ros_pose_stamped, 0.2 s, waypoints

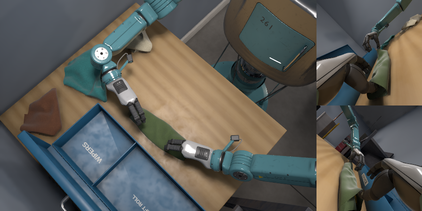R 579 -160 922, 17 59 -79, 22 76 61, 49, tips 15 14 125, 21 78 125, 4 78 125. L 563 7 882, 24 -45 -86, -41 76 -51, 43, tips 17 -20 124, 21 -78 125, 4 -78 126. Base. Camera 700 41 1773, -22 -20 -96, -69 72 1
right_pose: {position: {x: 0.5786, y: -0.1599, z: 0.9219}, orientation: {x: 0.131, y: 0.937, z: 0.321, w: 0.047}}
right_gripper: {position: 0.0492}
right_thumb: {thumb_x: 0.0145, thumb_y: 0.0141, thumb_z: 0.1246}
right_index: {index_x: 0.0213, index_y: 0.0784, index_z: 0.1254}
right_middle: {middle_x: 0.0040, middle_y: 0.0780, middle_z: 0.1253}
left_pose: {position: {x: 0.5631, y: 0.0069, z: 0.8822}, orientation: {x: -0.234, y: 0.936, z: -0.255, w: 0.064}}
left_gripper: {position: 0.0432}
left_thumb: {thumb_x: 0.0173, thumb_y: -0.0198, thumb_z: 0.1243}
left_index: {index_x: 0.0214, index_y: -0.0780, index_z: 0.1252}
left_middle: {middle_x: 0.0039, middle_y: -0.0781, middle_z: 0.1256}
base: {forward: 0.0000, left: 0.0000, turn_left: 0.000}

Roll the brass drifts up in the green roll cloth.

right_pose: {position: {x: 0.5778, y: -0.1577, z: 0.9214}, orientation: {x: 0.131, y: 0.937, z: 0.321, w: 0.046}}
right_gripper: {position: 0.0483}
right_thumb: {thumb_x: 0.0146, thumb_y: 0.0151, thumb_z: 0.1247}
right_index: {index_x: 0.0213, index_y: 0.0781, index_z: 0.1254}
right_middle: {middle_x: 0.0041, middle_y: 0.0781, middle_z: 0.1252}
left_pose: {position: {x: 0.5631, y: 0.0040, z: 0.8824}, orientation: {x: -0.235, y: 0.936, z: -0.255, w: 0.064}}
left_gripper: {position: 0.0469}
left_thumb: {thumb_x: 0.0152, thumb_y: -0.0160, thumb_z: 0.1245}
left_index: {index_x: 0.0213, index_y: -0.0776, index_z: 0.1253}
left_middle: {middle_x: 0.0040, middle_y: -0.0775, middle_z: 0.1255}
base: {forward: 0.0000, left: 0.0001, turn_left: 0.000}
